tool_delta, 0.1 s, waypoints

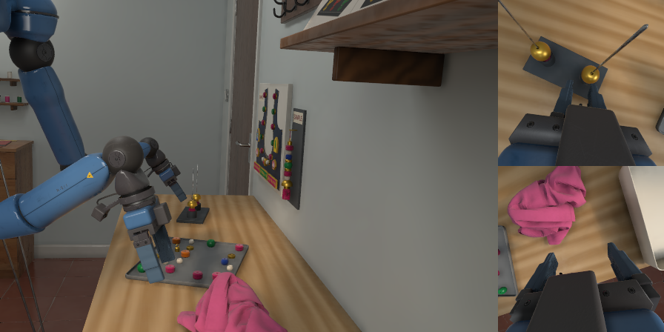R -152 351 888, 34 94 -1, -3 0 -100, 94. L -232 424 1773, 55 82 13, 23 0 -97, 30. Camera 515, 1 16 99, 100 -5 0

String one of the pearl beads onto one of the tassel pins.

R500500500499499500500 L498551499500500499500
